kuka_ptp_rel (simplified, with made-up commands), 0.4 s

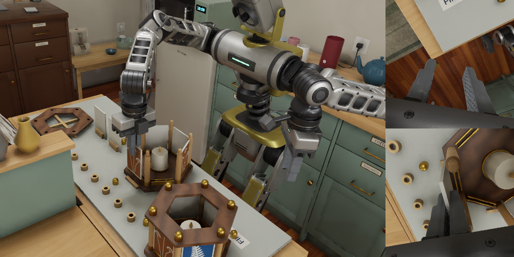R joints 110 -6 -126 52 -49 76 136, 537 17 134, 0 0 -100, -100 0 0, 3. L joints 143 77 -125 106 -75 103 -13, 366 396 231, 0 -1 -100, -65 -76 0, 38. Torso joints 415. Base. Camera 1009 726 735, -60 -61 -52, -75 66 8

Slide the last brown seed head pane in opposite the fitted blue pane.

R: PTP_REL {A1 1.25, A2 1.53, A3 -0.22, A4 5.28, A5 -0.37, A6 -2.31, A7 2.46}
R: GRIP(0.0)
